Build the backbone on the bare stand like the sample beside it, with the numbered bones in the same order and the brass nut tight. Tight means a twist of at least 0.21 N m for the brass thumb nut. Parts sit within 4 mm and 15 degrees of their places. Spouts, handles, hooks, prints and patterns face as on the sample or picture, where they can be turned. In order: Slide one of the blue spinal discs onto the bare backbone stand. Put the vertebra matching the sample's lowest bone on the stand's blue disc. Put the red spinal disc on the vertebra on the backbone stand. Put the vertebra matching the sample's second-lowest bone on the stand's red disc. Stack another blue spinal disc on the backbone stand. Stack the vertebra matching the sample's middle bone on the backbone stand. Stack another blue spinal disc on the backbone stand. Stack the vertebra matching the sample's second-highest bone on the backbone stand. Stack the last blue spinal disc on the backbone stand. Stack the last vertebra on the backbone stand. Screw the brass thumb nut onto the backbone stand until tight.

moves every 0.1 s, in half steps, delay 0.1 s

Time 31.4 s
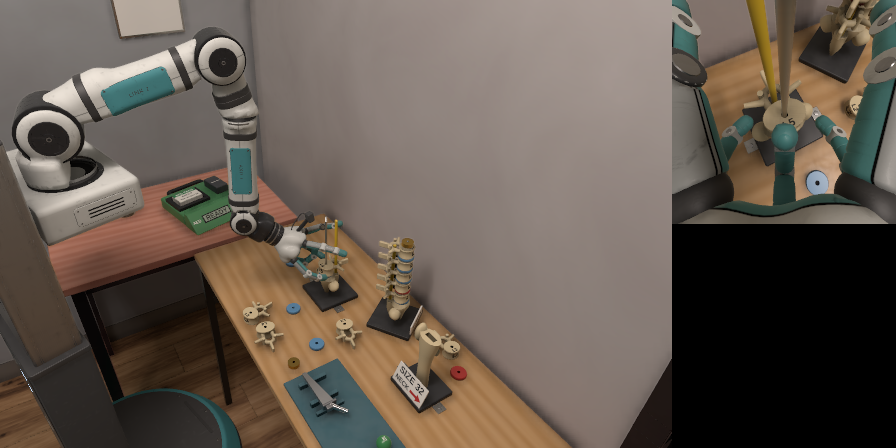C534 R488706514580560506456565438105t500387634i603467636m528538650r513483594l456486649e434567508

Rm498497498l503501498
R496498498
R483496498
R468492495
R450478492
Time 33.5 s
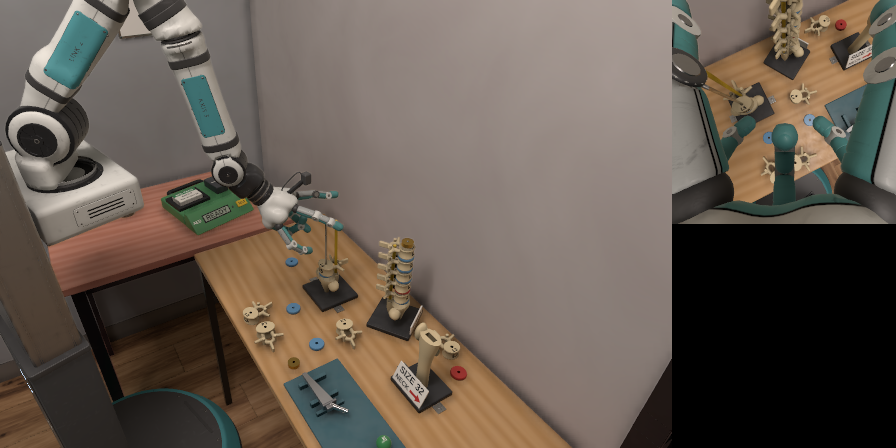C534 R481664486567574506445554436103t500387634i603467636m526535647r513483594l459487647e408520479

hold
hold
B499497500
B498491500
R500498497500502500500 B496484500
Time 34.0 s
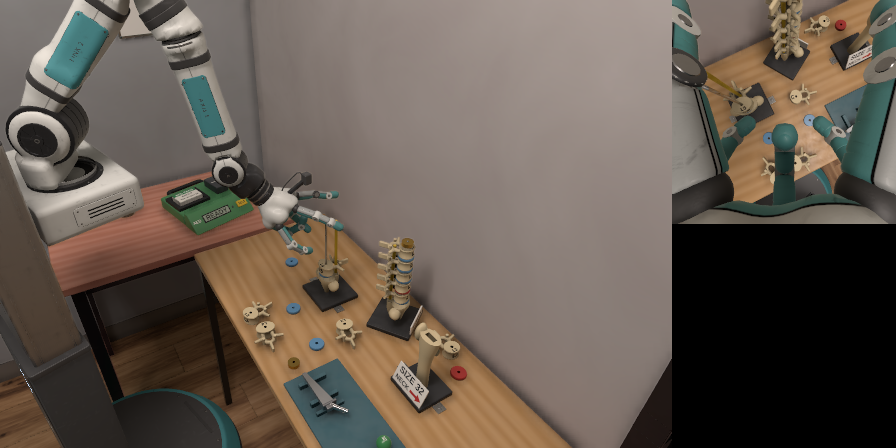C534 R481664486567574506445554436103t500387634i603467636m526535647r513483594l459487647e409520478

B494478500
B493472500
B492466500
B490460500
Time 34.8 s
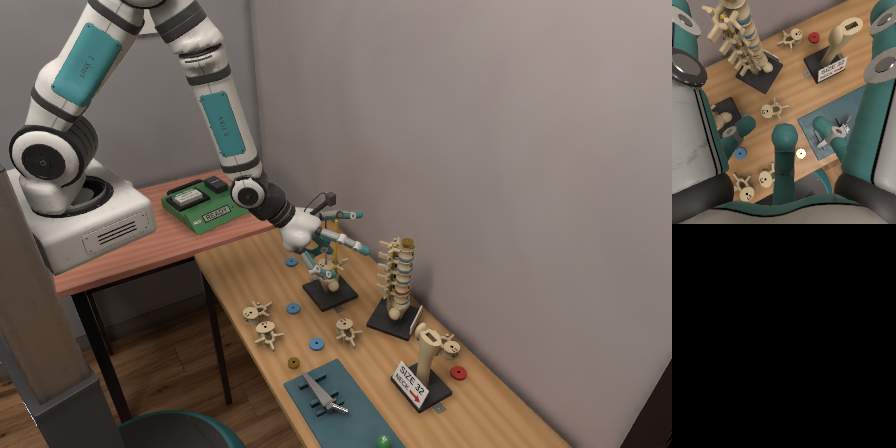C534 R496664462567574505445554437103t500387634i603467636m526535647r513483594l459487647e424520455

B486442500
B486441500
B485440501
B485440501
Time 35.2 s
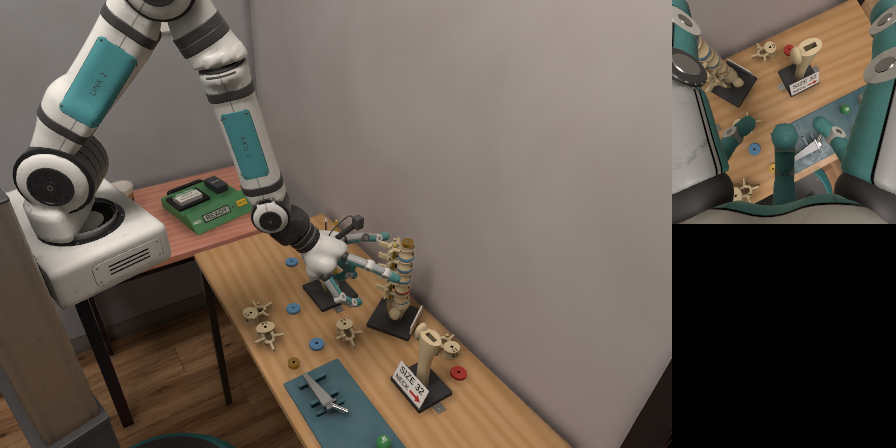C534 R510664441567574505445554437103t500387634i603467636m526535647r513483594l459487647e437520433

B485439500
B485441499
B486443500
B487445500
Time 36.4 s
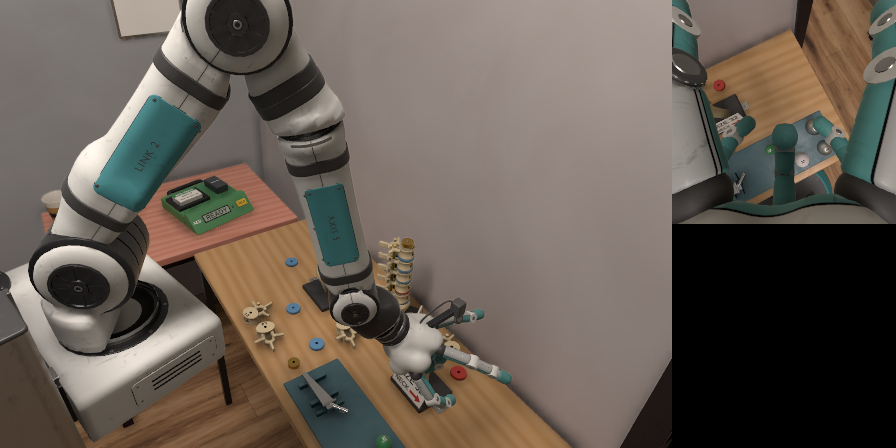C534 R545664386567574506445554437103t500387634i603467636m526535647r513483594l459487647e472520378

B498491500
hold
hold
hold
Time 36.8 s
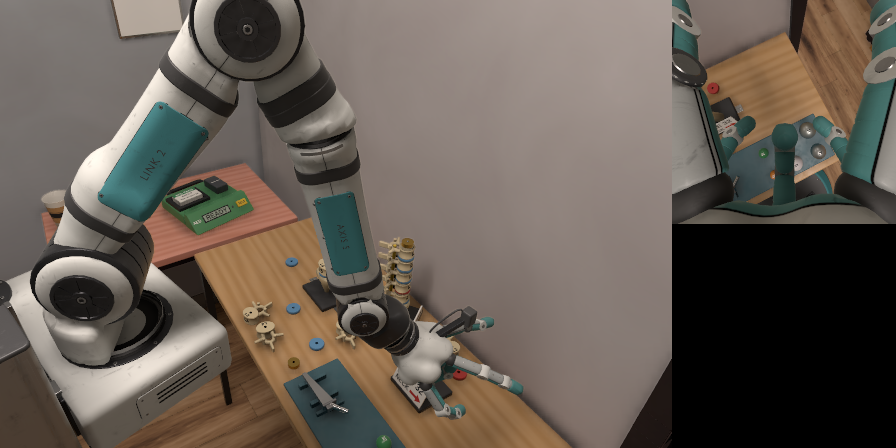C534 R547664382567574506445554437103t500387634i603467636m526535647r513483594l459487647e474520375

hold
hold
hold
R499504498
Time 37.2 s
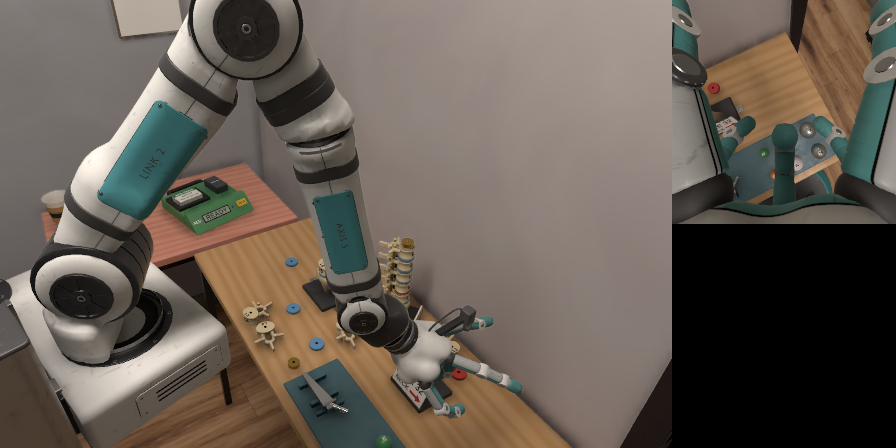C534 R547664382567574506445554437103t500387634i603467636m526535647r513483594l459487647e474520375

R499516498e500516500
R499530498e497532500
R497540500e497542500
R497548500e507548502
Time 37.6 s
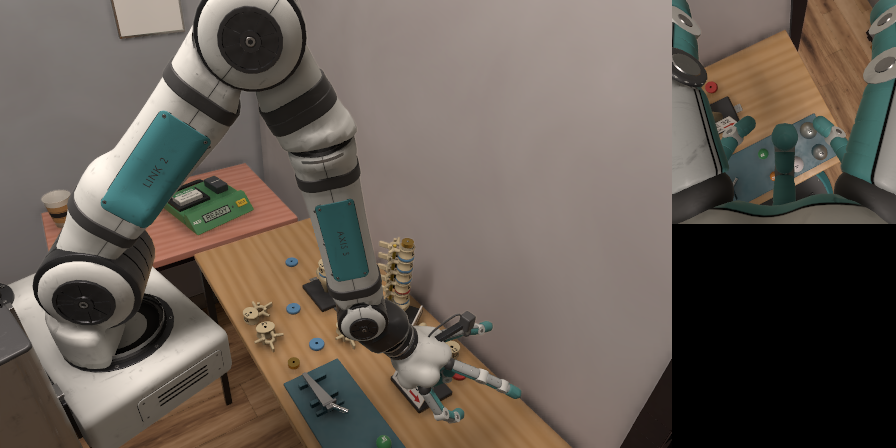C534 R547668382567574506445554437103t500387634i603467636m526535647r513483594l459487647e475524375

R499550498e508548501
R499544498e503544500
R499540498e500542500
R497538500e498540501
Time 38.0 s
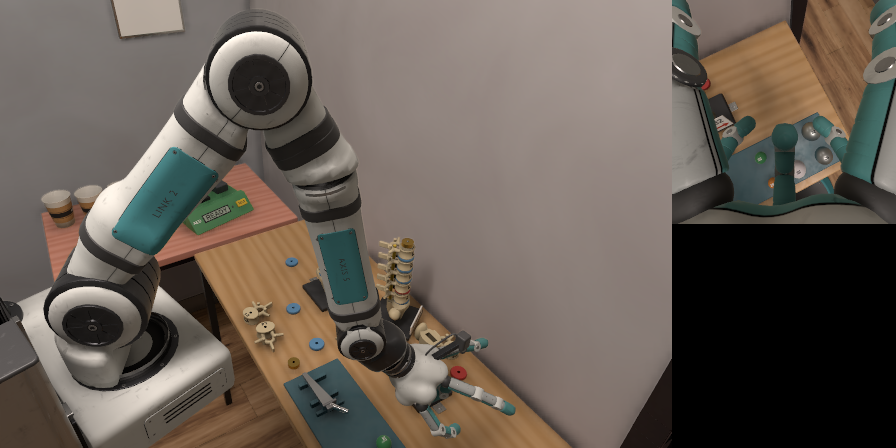C534 R547678382567574506445554437103t500387634i603467636m526535647r513483594l459487647e476534375

R497538500e500540500
R497538500e500540500
R499540498e500542500
R499540498e499542498
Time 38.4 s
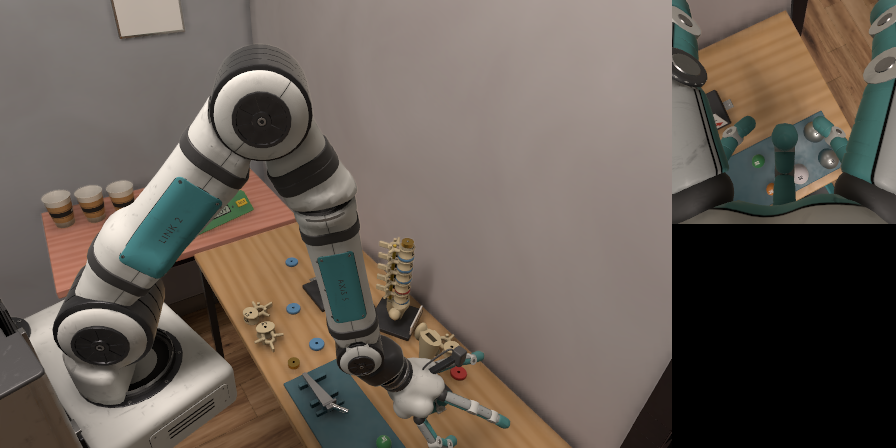C534 R547687382567574506445554437103t500387634i603467636m526535647r513483594l459487647e476543375

R499540498e500542500
R499538498e500540500
R499532498e494536499
R499518498e486524498
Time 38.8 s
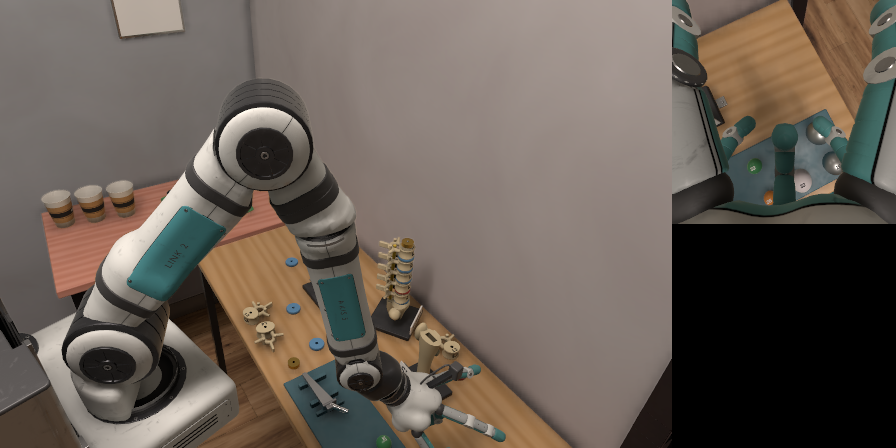C534 R547696382567574506445554437103t500387634i603467636m526535647r513483594l459487647e476552375

hold
hold
hold
hold
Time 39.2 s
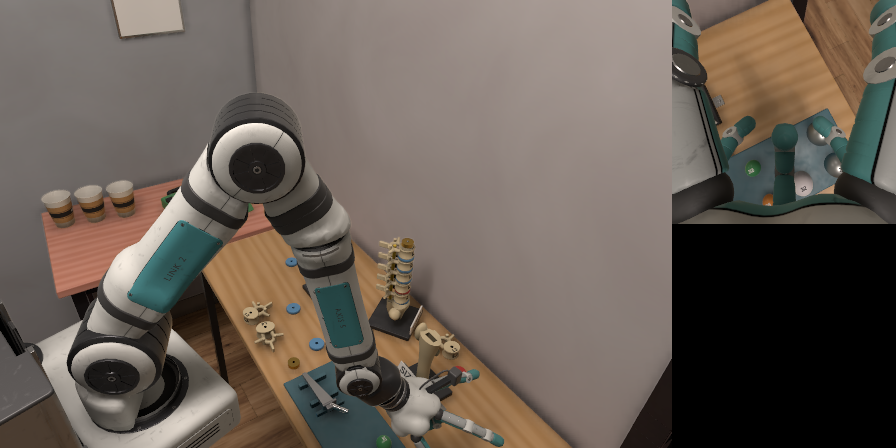C534 R547698382567574506445554437103t500387634i603467636m526535647r513483594l459487647e474555375

hold
Rt500526513i480506511m498497500r487517535l503501500
Rt500529513i476507510m497495499r468543553l506502500
Rt500528510i476508509m496495500
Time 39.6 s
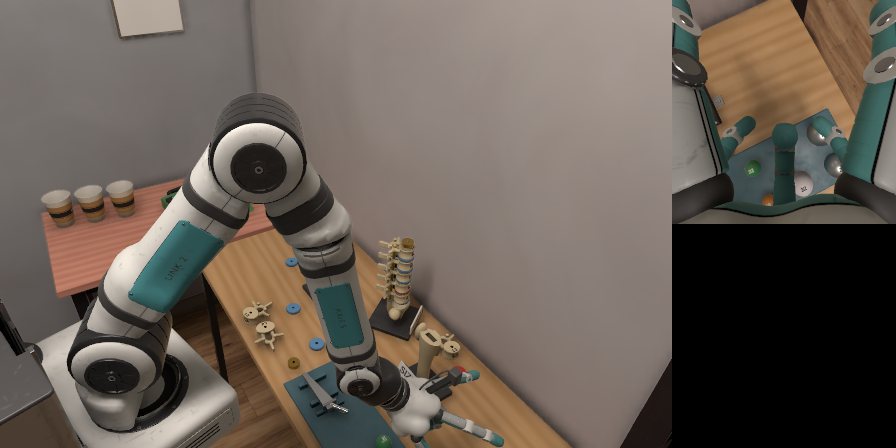C534 R547698382567574506445554437098t500392637i600468638m525535647r512485600l459487647e474555375

Rt500517503i483505503m497495500l505502500
Rt500513500i488504500m497496500l505502500
Rt500511500i489504500m497496500l504501500
Rt500511500i490503500l503501500
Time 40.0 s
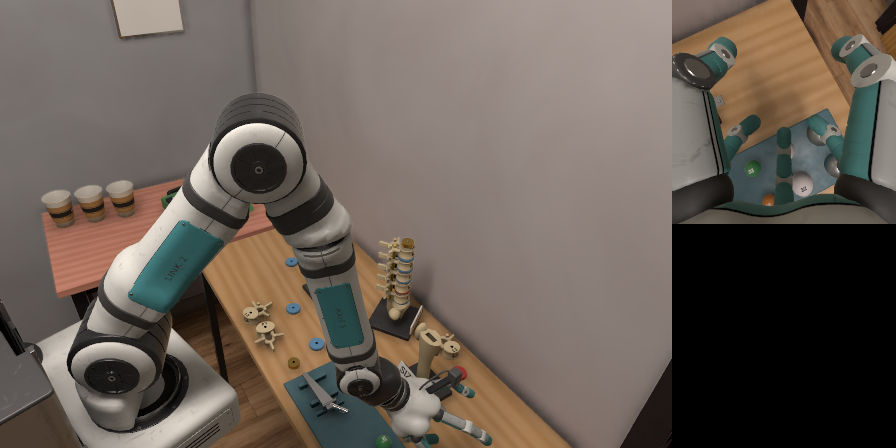C534 R547698382567574506445554437080t500423647i574476647m521529647r482525646l466489647e474555375

Rt500511500i490503500
Rt500511500i489504500
Rt500511500i489504500
Rt500511500i489504500
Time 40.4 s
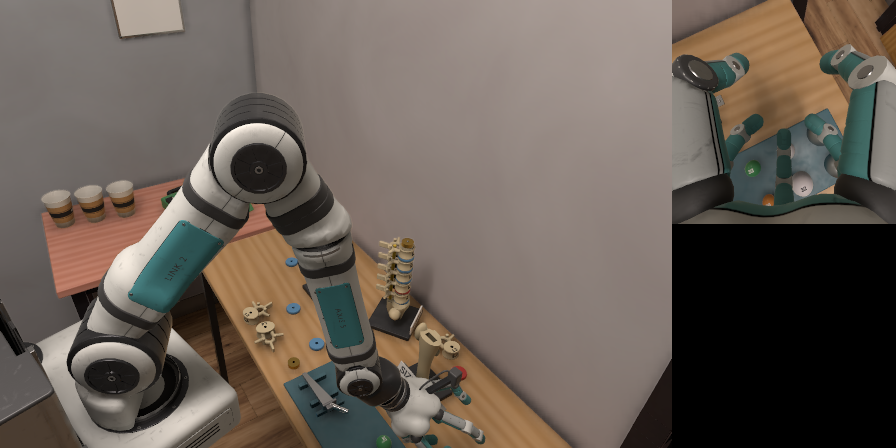C534 R547698382567574506445554437070t500437647i561480647m519527647r481526647l469490647e474555375

Rt500511500i489503500
Rt500511500i489504500
Rt500512500i489504500
Rt500512500i488504500
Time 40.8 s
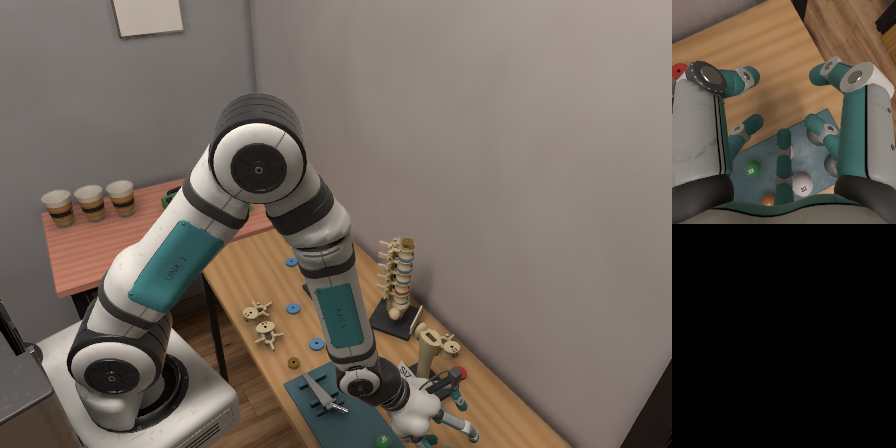C534 R547698382567574506445554437061t500450647i549484647m519527647r481526647l469490647e474555375

Rt500512500i488504500
Rt500506500i489503500
Rt500506500i495501500
Rt500501500l501500500
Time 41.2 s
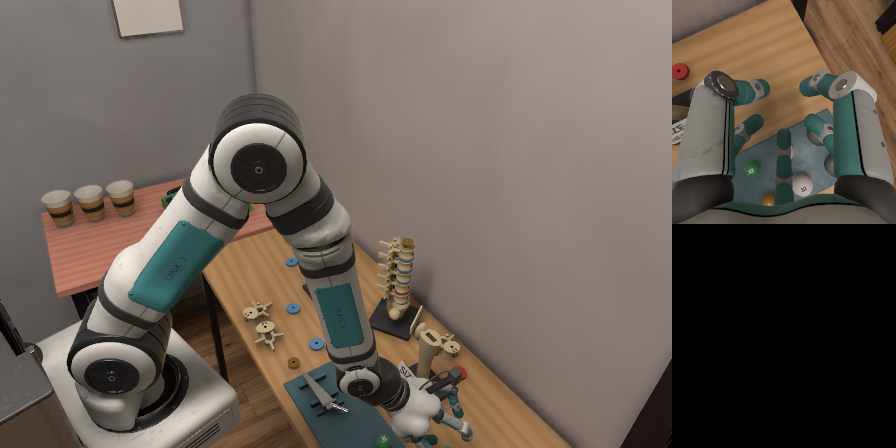C534 R547698382567574506445554437052t500464647i535489647m519527647r481526647l469490647e474555375

Rt500505498i496501498m497495498r503496498l506502498
Rt500502500i498501500m500500499r500501500l501500500
Rt500501500i498501500m500501500r499501500l499499500
Rl497499501
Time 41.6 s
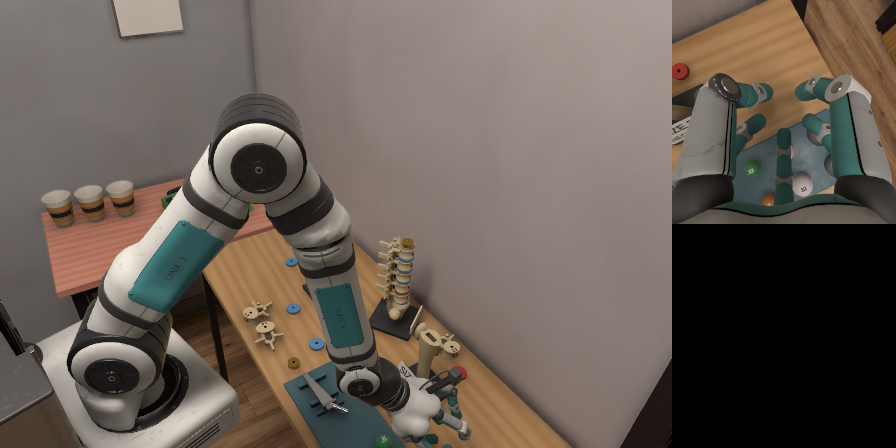C534 R547698382567574506445554437046t500468646i531490646m518525646r482525646l471491646e474555375

Rm501501501
hold
R505502506497494500500
R522508524490482503500
R538512541479470506500
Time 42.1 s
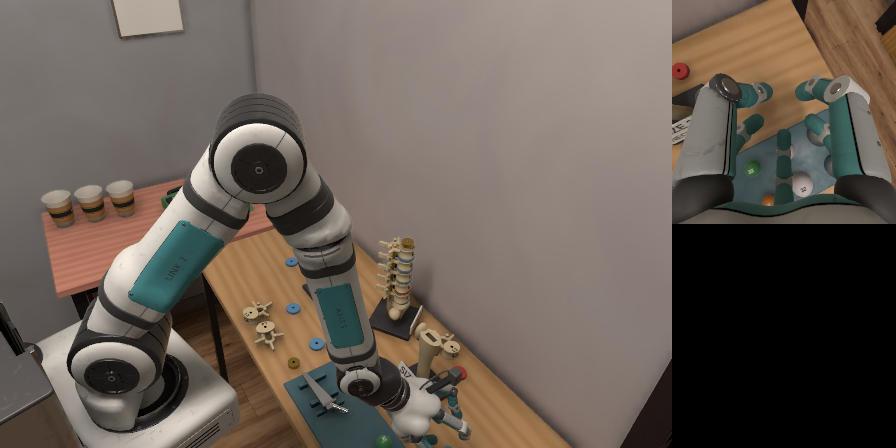C534 R548699383567574506446554435050t500467647i531490646m519526647r481526646l469490647e475555375

R551512557471456505500
R555512566467448504500
R555510569465444505500
R555508569467444506500
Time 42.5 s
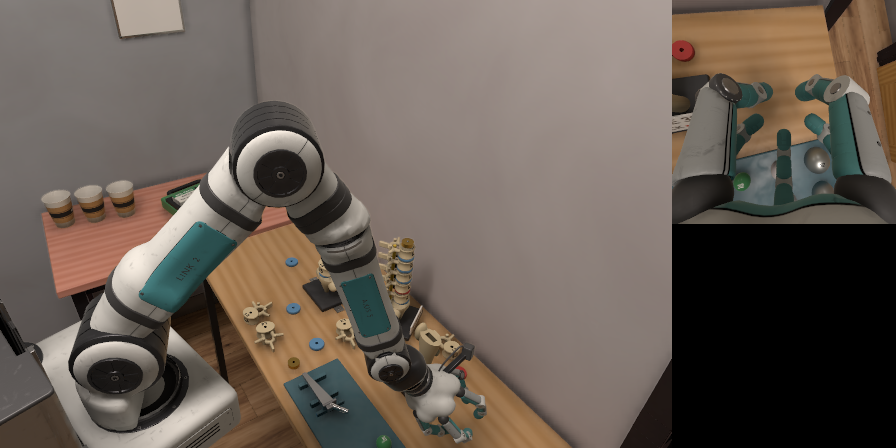C534 R558702394561578510467537413050t500467647i531490646m519526647r481526646l469490647e479559380

R557508567468444508500
R548508559473448509500
R531504542481464508500
R517500525487478506500
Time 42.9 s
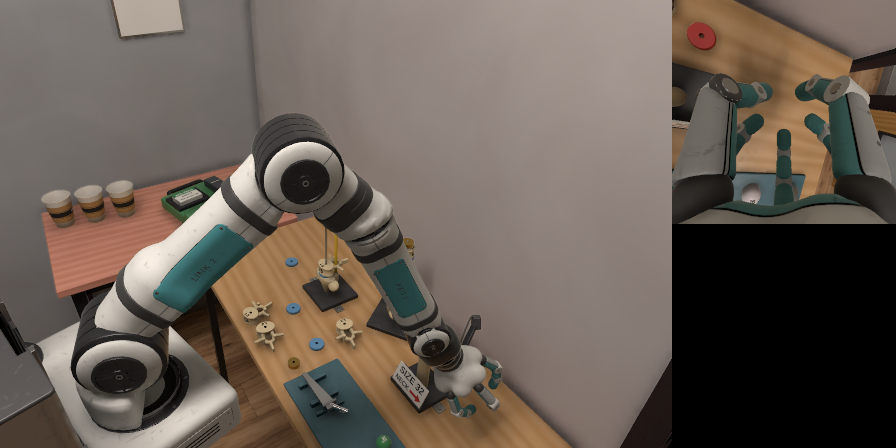C534 R570705409550585514507512401050t500467647i531490646m519526647r481526646l469490647e485566386

R511500520491484505500
R509502521494484505500
R509504521494482505500
R511504520494482505500
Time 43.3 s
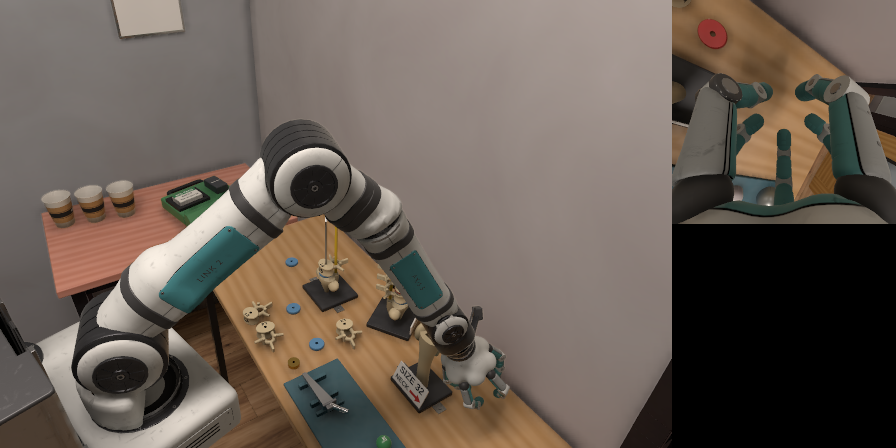C534 R572705413546588514518506402050t500467647i531490646m519526647r481526646l469490647e486568387

R514506533490474510500
R520514556483458521500
R519524575480450529500
R511534584478452533500
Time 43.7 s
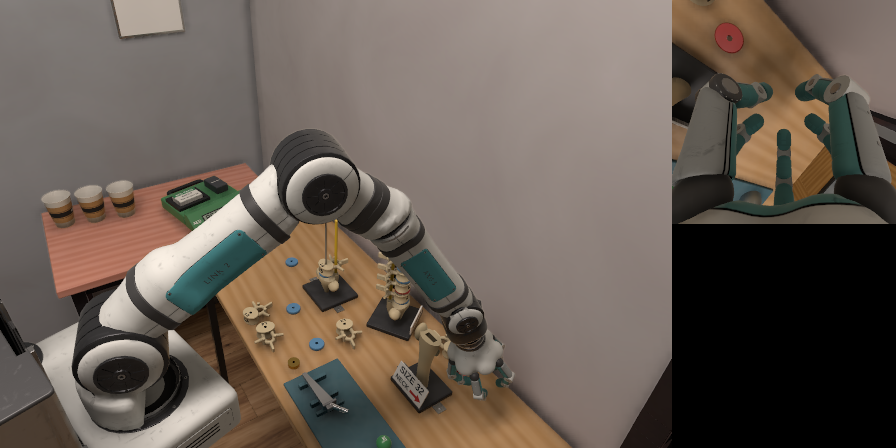C534 R576708421534593515538501408050t500467647i531490646m519526647r481526646l469490647e489573391

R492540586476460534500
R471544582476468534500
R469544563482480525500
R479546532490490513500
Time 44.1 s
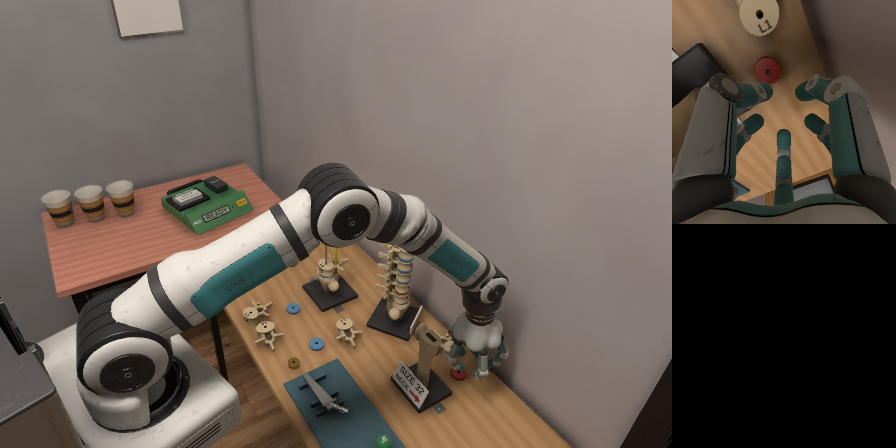C534 R574717439506600504565499424050t500467647i531490646m519526647r481526646l469490647e496592402

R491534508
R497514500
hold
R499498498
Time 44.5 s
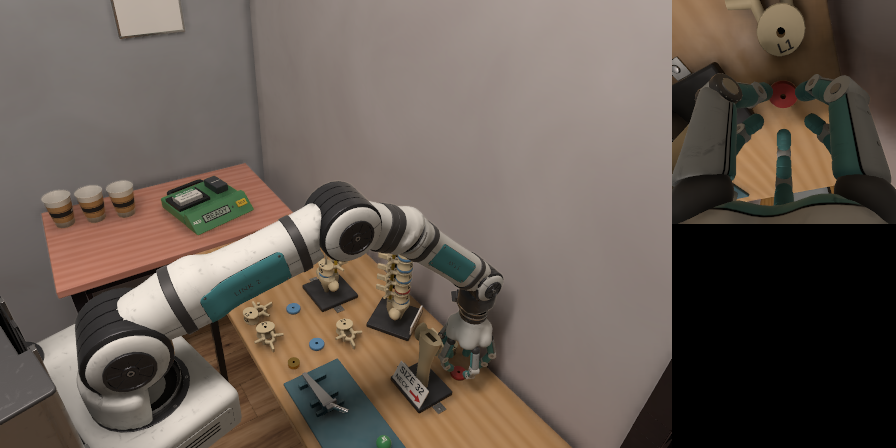C534 R571724444500600500568500427050t500467647i531490646m519526647r481526646l469490647e498600406

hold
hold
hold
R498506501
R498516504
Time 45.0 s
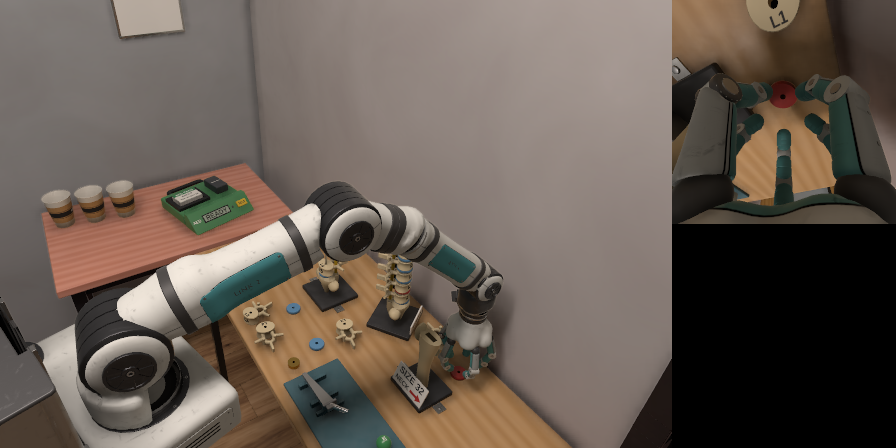C534 R571724444500600500568500427050t500467647i531490646m519526647r481526646l469490647e498600406

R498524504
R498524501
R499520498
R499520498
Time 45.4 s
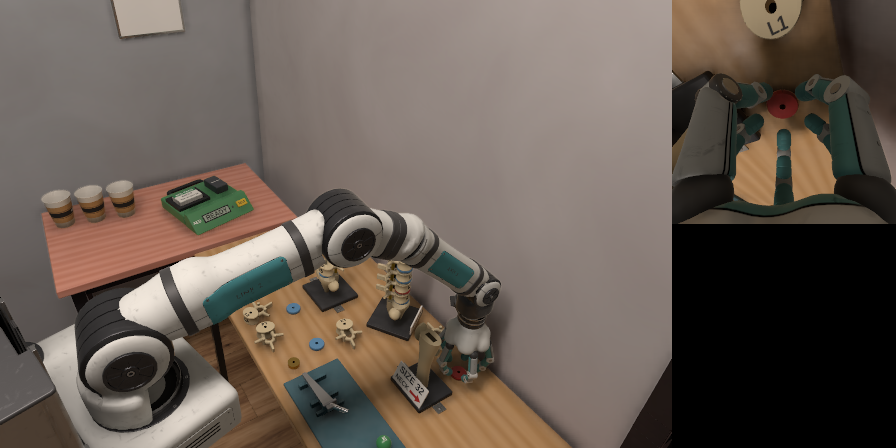C534 R571729445500600500568500427050t500467647i531490646m519526647r481526646l469490647e498604407

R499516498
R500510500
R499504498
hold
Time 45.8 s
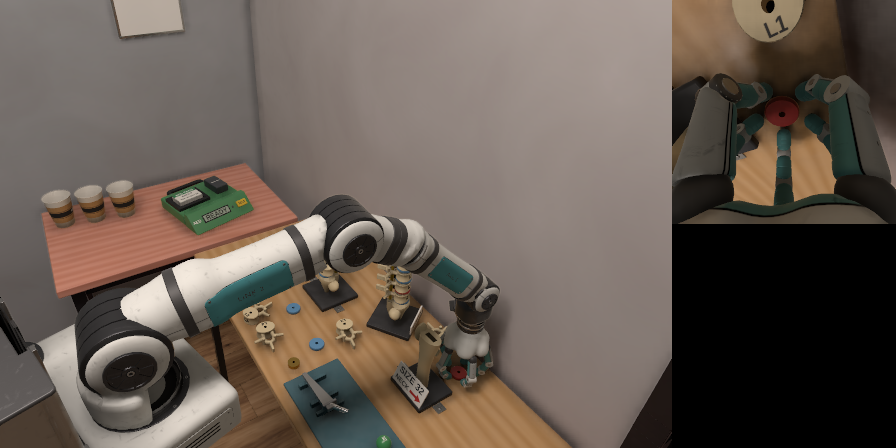C534 R571732445500600500568500427050t500467647i531490646m519526647r481526646l469490647e499607407

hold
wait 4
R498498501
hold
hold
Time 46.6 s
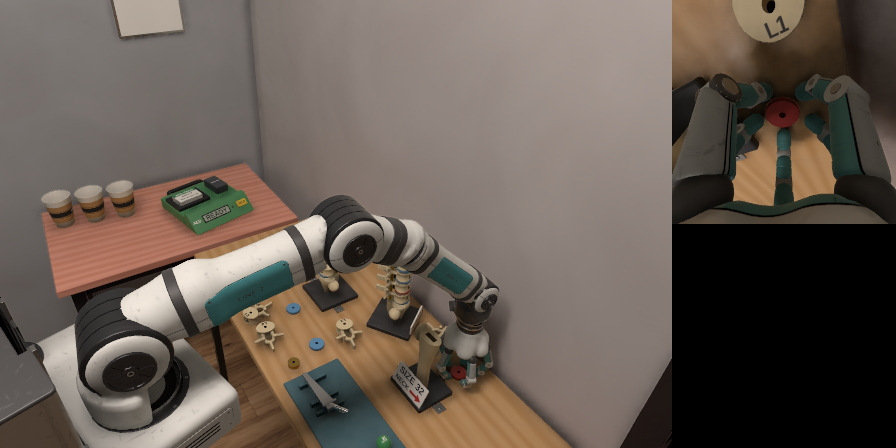C534 R571733445500600500568500427050t500467647i531490646m519526647r481526646l469490647e499607408

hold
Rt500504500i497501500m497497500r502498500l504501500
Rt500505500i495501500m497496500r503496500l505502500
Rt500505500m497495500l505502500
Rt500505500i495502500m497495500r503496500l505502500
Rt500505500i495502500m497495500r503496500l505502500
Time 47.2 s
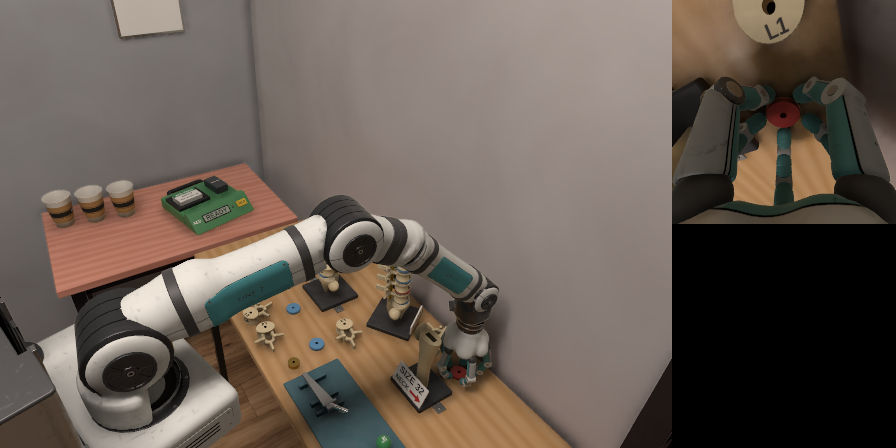C534 R571733445500600500568500427042t500472647i527491647m517523647r483524646l473491647e499607408

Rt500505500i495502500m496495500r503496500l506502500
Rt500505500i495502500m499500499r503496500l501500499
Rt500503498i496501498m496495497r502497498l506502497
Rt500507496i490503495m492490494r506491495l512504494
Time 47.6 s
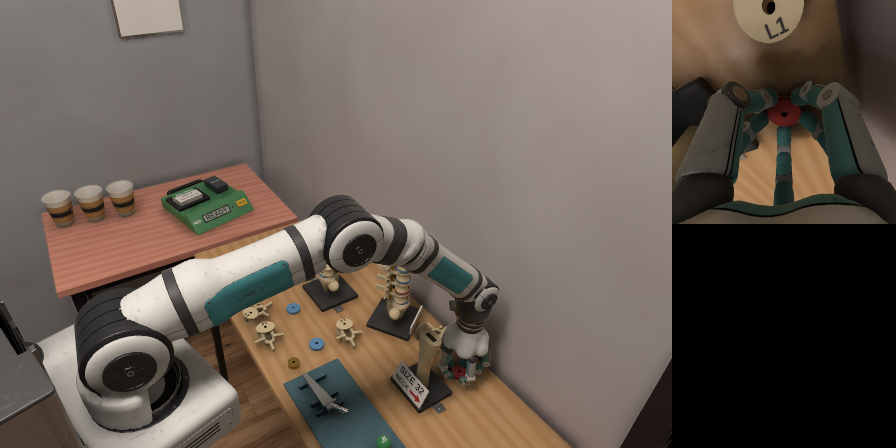C534 R571732445500600500568500427035t500476647i524492647m516521648r485521647l475492648e499607408

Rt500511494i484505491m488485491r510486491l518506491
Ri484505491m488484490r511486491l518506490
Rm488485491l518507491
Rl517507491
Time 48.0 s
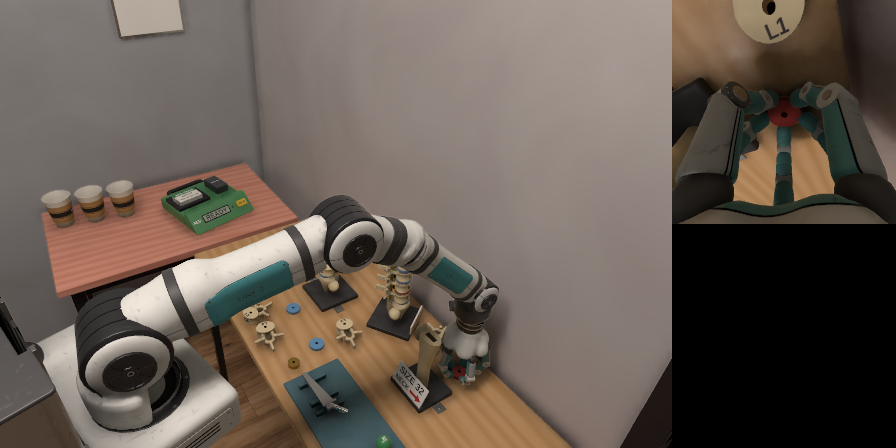C534 R571733445500600500568500427032t500477646i523493646m515519647r485520646l477492646e499607408

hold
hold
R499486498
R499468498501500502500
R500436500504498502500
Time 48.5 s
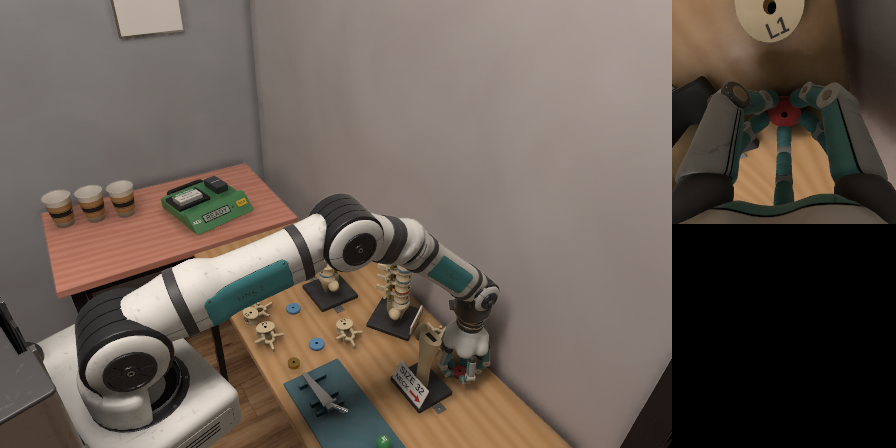C534 R571731445500600500568500427032t500477646i523493646m515519647r485520646l477492646e499607408

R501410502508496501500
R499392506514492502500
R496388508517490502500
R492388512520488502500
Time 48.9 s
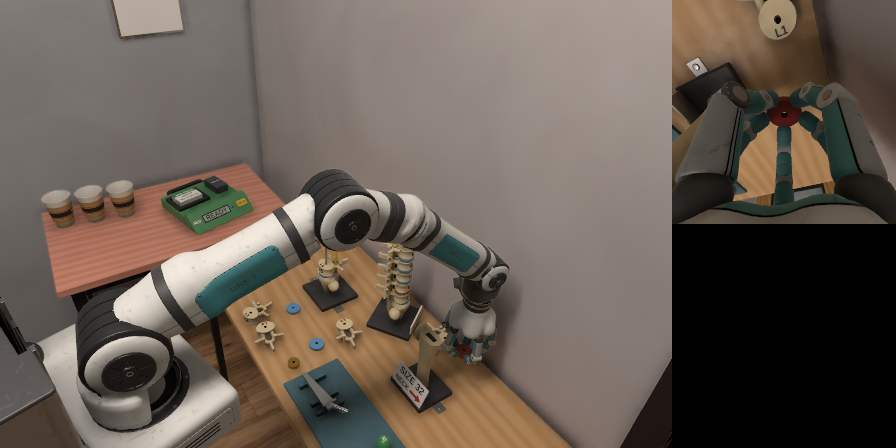C534 R571712446499600508571506430032t500477646i523493646m515519647r485520646l477492646e496594404

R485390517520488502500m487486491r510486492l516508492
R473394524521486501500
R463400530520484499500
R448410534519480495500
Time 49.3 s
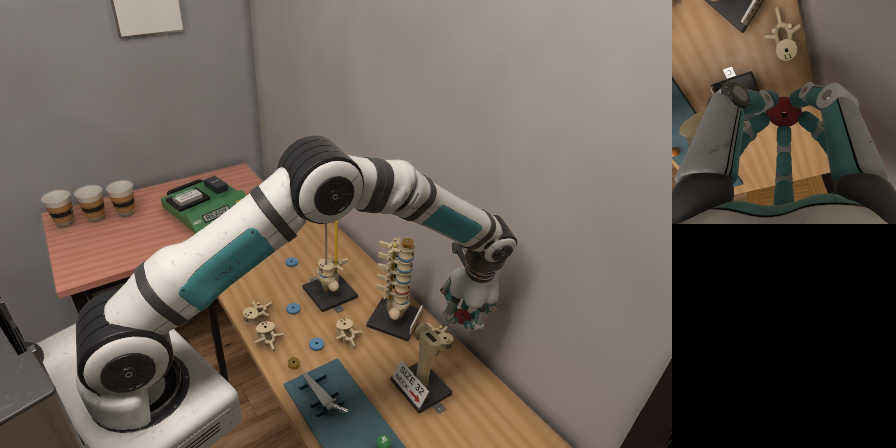C534 R567689451497597523578516439032t500477646i522493646m515519647r485520646l476492647e490578400

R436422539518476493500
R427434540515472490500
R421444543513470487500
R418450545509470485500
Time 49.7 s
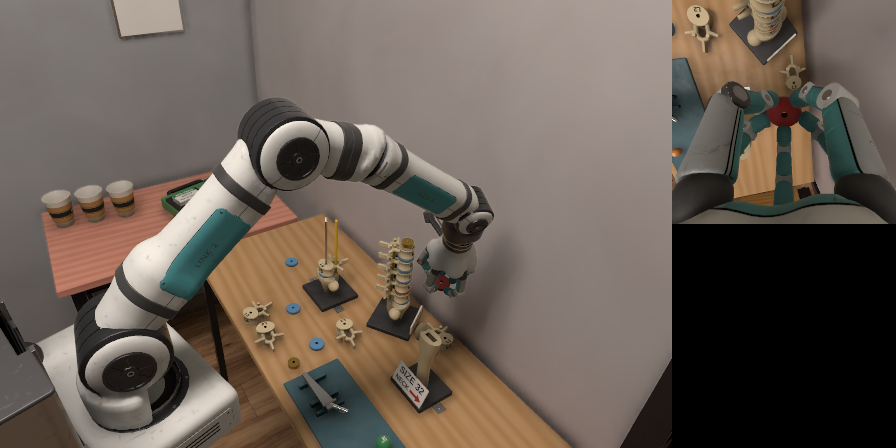C534 R553673460498594534589517457032t500477646i522493646m515519647r485520646l476492647e478564397

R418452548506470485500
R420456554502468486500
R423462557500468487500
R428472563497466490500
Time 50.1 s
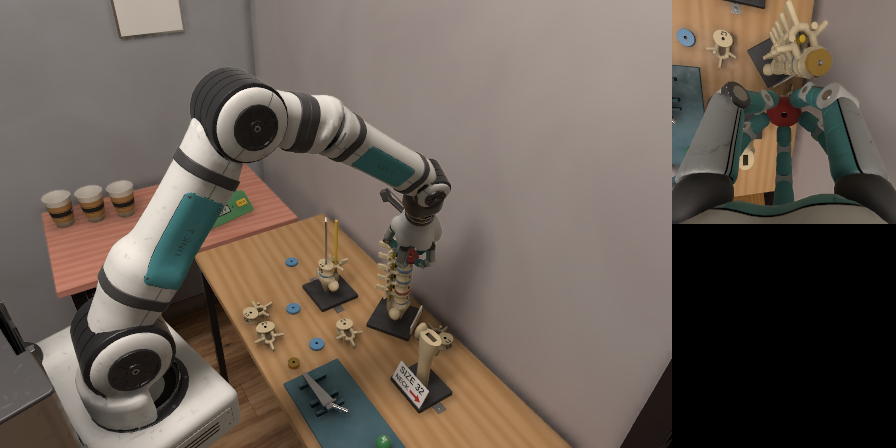C534 R536663471501593536597507479032t500477646i522493646m515519647r485520646l476492647e465554397

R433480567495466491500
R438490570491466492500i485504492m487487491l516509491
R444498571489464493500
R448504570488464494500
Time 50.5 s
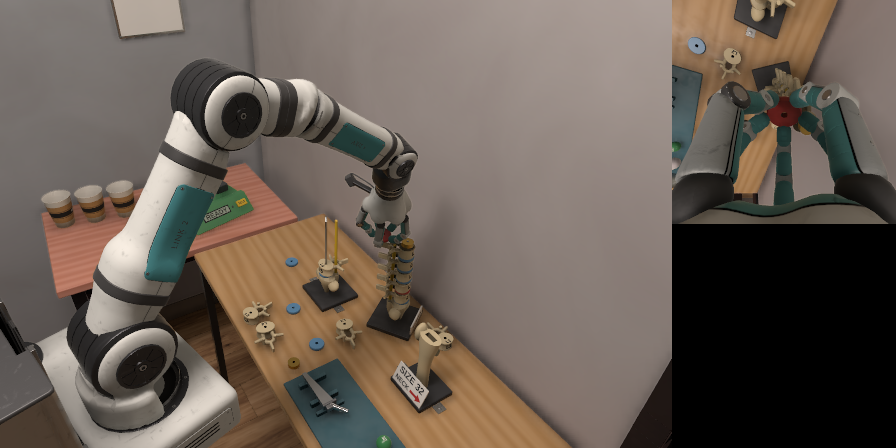C534 R522660486499595531600500504032t500477646i522493646m515520647r485520646l476492647e458553402

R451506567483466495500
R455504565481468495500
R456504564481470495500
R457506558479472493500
